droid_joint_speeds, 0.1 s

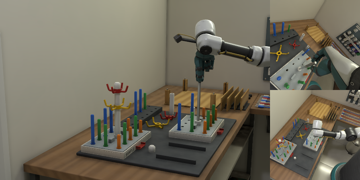R joints 63 -7 41 -42 -110 93, 613 -267 234, 0 0 -100, -16 -99 0, 13, tips 15 32 124, 23 59 125, 6 61 125, -10 43 56, -22 42 51. Torso joints 440. Base. Camera 850 1311 541, 1 -98 -22, -100 -2 0

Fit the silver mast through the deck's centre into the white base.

[-0.54, 0.01, 1.12, 0.07, 0.47, -1.60, 0.86, 0.000, 0.000, 0.000, 0.006, -0.010, 0.008, 0.000, 0.000, 0.000, 0.000, 0.000, 0.000, 0.000, 0.000, 0.000, 0.000, 0.000, 0.000, 0.00]
